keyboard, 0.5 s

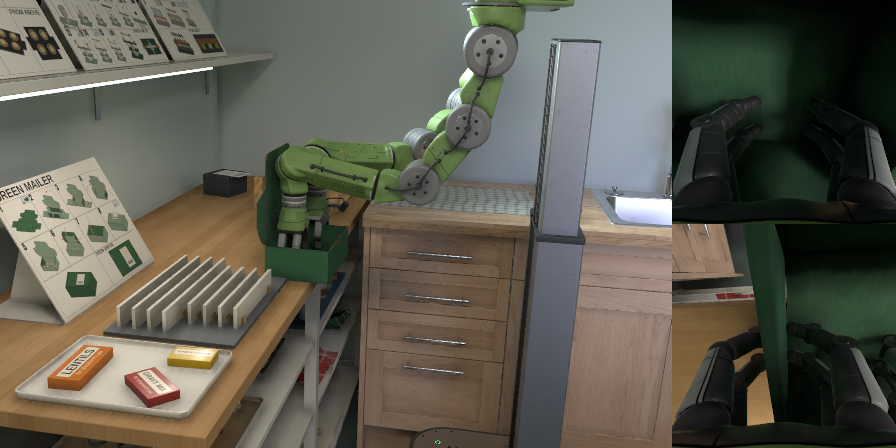R -44 580 1868, 0 100 6, -23 6 -97, 5, tips 18 -12 144, 18 9 142, -18 9 143, -18 -11 143. L -95 579 1720, -1 100 0, -19 0 -98, 50, tips 18 33 147, 18 -33 147, -18 -33 146, -18 33 147. Base. Camera 1477, 1 27 96, 100 -2 0

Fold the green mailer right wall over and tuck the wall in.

R> r3 k1 x5 thumb 0 -5 2 index 0 1 0 middle 0 7 3 ring 0 -9 4 L> z8
